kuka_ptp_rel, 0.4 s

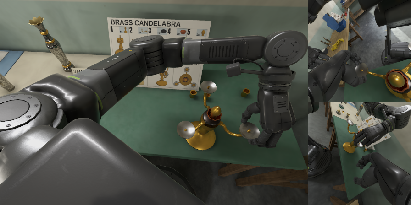R joints 106 79 -105 120 117 -60 -45, 353 -258 222, 0 0 -100, 21 98 0, 34, tips 14 23 124, 24 71 125, 7 71 125, -10 40 66, -21 39 59. L joints 73 9 -69 89 102 -88 -59, 347 -83 197, 0 0 -100, 72 69 0, 45, tips 16 -16 124, 24 -76 125, 7 -77 125, -10 -43 56, -22 -41 51. Torso joints 295. Base. Head 35 57. Camera 68 38 610, 42 32 -85, 58 -82 -2

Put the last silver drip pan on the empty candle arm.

L: PTP_REL {A1 0.09, A2 -0.04, A3 0.07, A4 -0.07, A5 0.06, A6 -0.08, A7 0.01}
L: GRIP(45.7)
L: SET_thumb({thumb_x -2.8, thumb_y 35.3, thumb_z 10.0})
L: SET_index({index_x 1.9, index_y -17.8, index_z 3.0})
L: SET_middle({middle_x 0.9, middle_y -18.0, middle_z 5.1})
